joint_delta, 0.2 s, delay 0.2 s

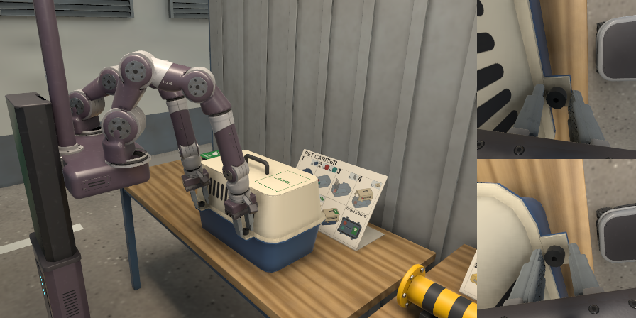R joints 35 21 72 73 -133 -10 10, 359 -362 167, 18 4 -98, -98 2 -18, 33. L joints -50 57 13 99 118 -10 4, 354 -103 166, 20 1 -98, -94 30 -18, 33. Torso joints 890. Base. Camera -287 -1182 780, 57 75 -33, 80 -61 0

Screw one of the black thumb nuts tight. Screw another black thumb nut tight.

R502491518483459493381482 L498476547470509496658484 B500500500
